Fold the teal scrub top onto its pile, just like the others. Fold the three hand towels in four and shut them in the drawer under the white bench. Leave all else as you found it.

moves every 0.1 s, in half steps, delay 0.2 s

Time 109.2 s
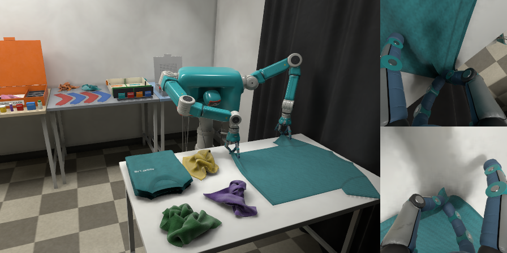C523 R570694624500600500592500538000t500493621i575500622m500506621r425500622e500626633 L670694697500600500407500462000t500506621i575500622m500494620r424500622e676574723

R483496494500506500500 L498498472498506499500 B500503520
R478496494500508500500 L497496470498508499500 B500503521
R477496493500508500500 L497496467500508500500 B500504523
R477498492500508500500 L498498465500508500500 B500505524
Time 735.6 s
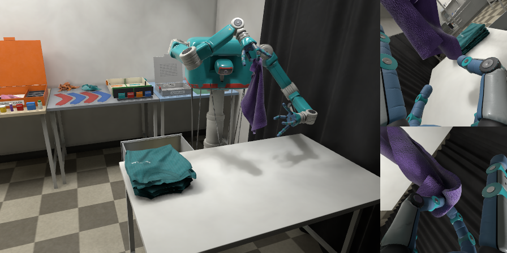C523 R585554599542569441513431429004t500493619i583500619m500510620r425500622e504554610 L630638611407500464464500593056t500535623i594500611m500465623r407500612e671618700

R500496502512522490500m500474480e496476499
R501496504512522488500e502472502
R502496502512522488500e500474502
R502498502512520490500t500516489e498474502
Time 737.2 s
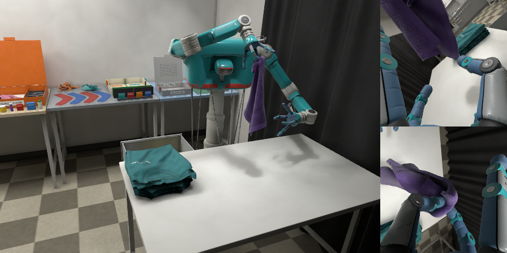C523 R586554599531576443443467425003t500493619i583500619m500510620r425500622e505540611 L630637611407500464464500593056t500535623i594500611m500465623r407500612e671619700

R502496500510522489500
R502496500510520489500
R502496502508520487500
R502498502508522487500
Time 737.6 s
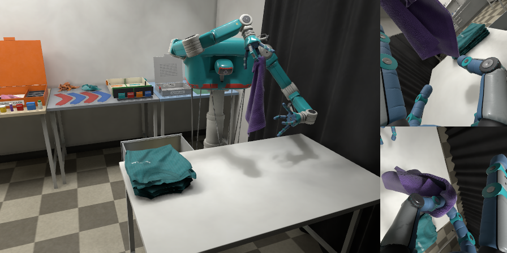C523 R587554599529577444429477433003t500493619i583500619m500510620r425500622e507541612 L630638611407500464464500593056t500535623i594500611m500465623r407500612e671619700

R502498500510520489500
R502496500508516489500
R500496502505512491500
R500496502503508494500
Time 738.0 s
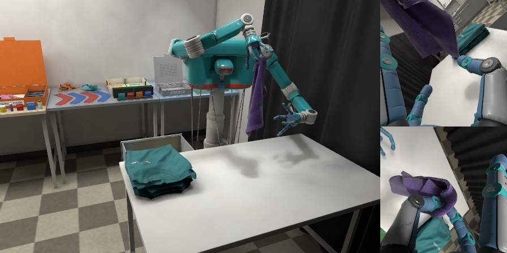C523 R587554598528578444420487441003t500493619i583500619m500510620r425500622e509542612 L630638611407500464464500593056t500535623i594500611m500465623r407500612e671619700

R500498502502504498500
hold
hold
hold
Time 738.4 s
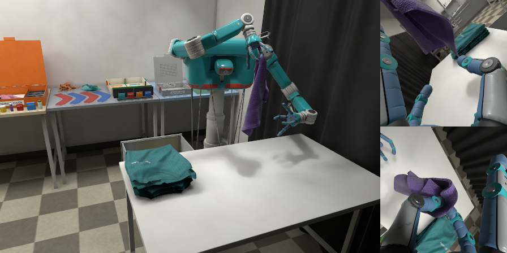C523 R587554599527579445418490444003t500493619i583500619m500510620r425500622e510542612 L630638611407500464464500593056t500535623i594500611m500465623r407500612e671619700

hold
R500496502
hold
hold
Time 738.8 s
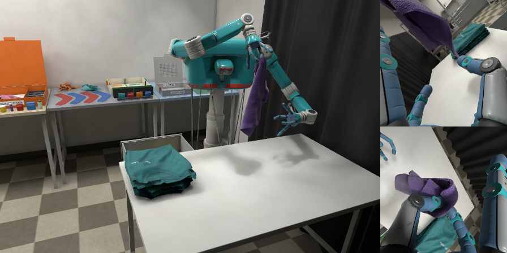C523 R587554599527579445418489444003t500493619i583500619m500510620r425500622e510542612 L630638611407500464464500593056t500535623i594500611m500465623r407500612e671619700

hold
hold
hold
hold
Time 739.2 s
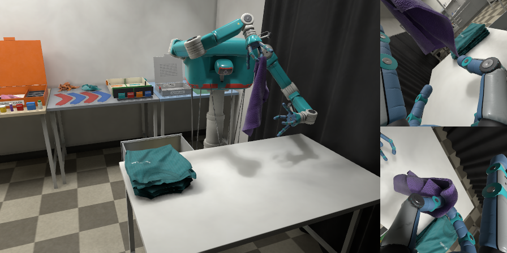C523 R587554598527579445418489444003t500493619i583500619m500510620r425500622e510542612 L630638611407500464464500593056t500535623i594500611m500465623r407500612e671619700

hold
hold
hold
hold
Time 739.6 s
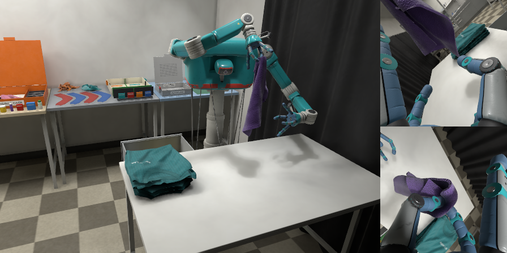C523 R587554599527579445418489444003t500493619i583500619m500510620r425500622e510542612 L630638611407500464464500593056t500535623i594500611m500465623r407500612e671619700

hold
hold
hold
hold
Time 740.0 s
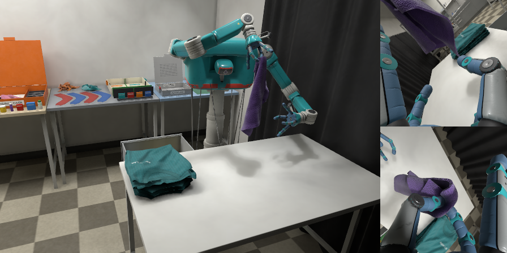C523 R587554599527579445418489444003t500493619i583500619m500510620r425500622e510542612 L630638611407500464464500593056t500535623i594500611m500465623r407500612e671619700

hold
hold
hold
hold
hold
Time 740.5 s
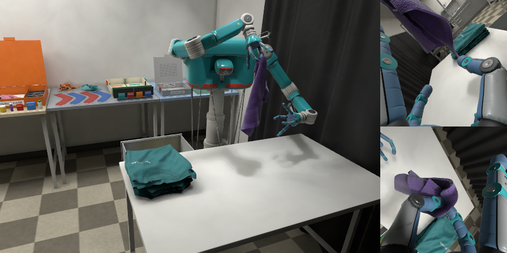C523 R587554598527579445418489444003t500493619i583500619m500510620r425500622e510542612 L630638611407500464464500593056t500535623i594500611m500465623r407500612e671619700

hold
hold
hold
hold
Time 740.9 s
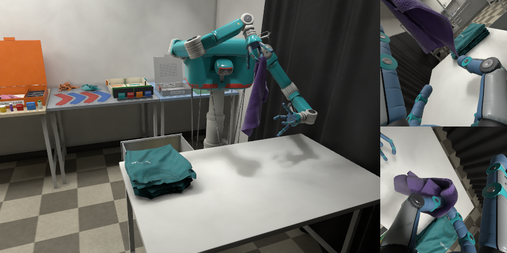C523 R587554598527579445418489444003t500493619i583500619m500510620r425500622e510542612 L630638611407500464464500593056t500535623i594500611m500465623r407500612e671619700

hold
hold
hold
hold
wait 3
